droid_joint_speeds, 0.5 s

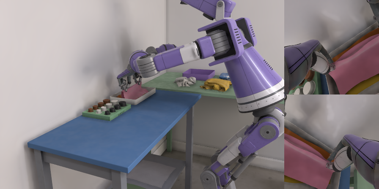R joints 95 27 -73 79 42 -67 49, 656 -87 76, 0 0 -100, 100 7 0, 0, tips 15 32 124, 19 46 124, 6 45 63, -10 43 56. L joints 97 29 -78 87 39 -73 65, 630 89 73, 0 0 -100, -100 -8 0, 0, tips 16 -45 122, 16 -60 124, 7 -45 62, -10 -44 55. Torso joints 410. Base. Camera -249 1374 484, 49 -83 -27, -86 -50 -2

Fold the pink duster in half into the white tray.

[0.00, -0.12, 0.01, -0.28, 0.02, 0.13, -0.12, 1.00, 0.000, 0.000, 0.000, 0.000, 0.000, 0.000, 0.000, 0.000, 0.000, 0.000, 0.000, 0.000, -0.01, -0.09, 0.01, -0.24, 0.00, 0.12, -0.10, 1.00, 0.000, 0.000, 0.000, 0.000, 0.000, 0.000, 0.000, 0.000, 0.000, 0.000, 0.000, 0.000, 0.000, 0.000, 0.000, 0.000]
